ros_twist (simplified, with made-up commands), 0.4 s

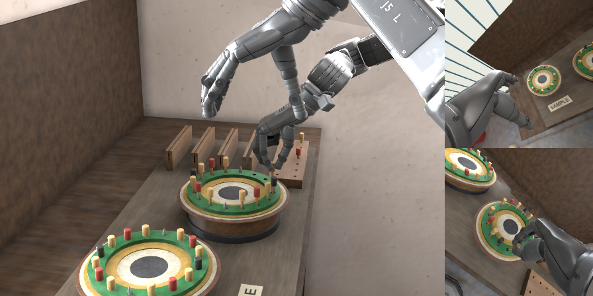R 411 -67 140, 3 0 -100, 99 13 3, 4, tips 15 37 125, 24 55 126, 7 58 126, -10 41 60, -21 40 55. L 414 319 394, 0 0 -100, -100 5 0, 96, tips 15 12 123, 21 -106 124, 4 -106 125, -13 -107 122, -28 -104 102. Base. Camera 347 998 620, 15 -91 -39, -99 -16 0

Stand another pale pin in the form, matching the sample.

right_twist: {linear: {x: 0.001, y: 0.000, z: -0.035}, angular: {x: 0.00, y: 0.00, z: 0.00}}
right_gripper: {position: 0.000}
right_thumb: {thumb_x: 0.000, thumb_y: 0.000, thumb_z: 0.000}
right_index: {index_x: 0.000, index_y: 0.000, index_z: 0.000}
right_middle: {middle_x: 0.000, middle_y: 0.000, middle_z: 0.000}
right_ring: {ring_x: 0.000, ring_y: 0.000, ring_z: 0.000}
right_little: {little_x: 0.000, little_y: 0.000, little_z: 0.000}
left_twist: {linear: {x: 0.000, y: 0.000, z: 0.000}, angular: {x: 0.00, y: 0.00, z: 0.00}}
left_gripper: {position: 0.096}
left_thumb: {thumb_x: 0.000, thumb_y: 0.000, thumb_z: 0.000}
left_index: {index_x: 0.000, index_y: 0.000, index_z: 0.000}
left_middle: {middle_x: 0.000, middle_y: 0.000, middle_z: 0.000}
left_ring: {ring_x: 0.000, ring_y: 0.000, ring_z: 0.000}
left_little: {little_x: 0.000, little_y: 0.000, little_z: 0.000}
cmd_vel: {linear: {x: 0.000, y: 0.000}, angular: {z: 0.000}}
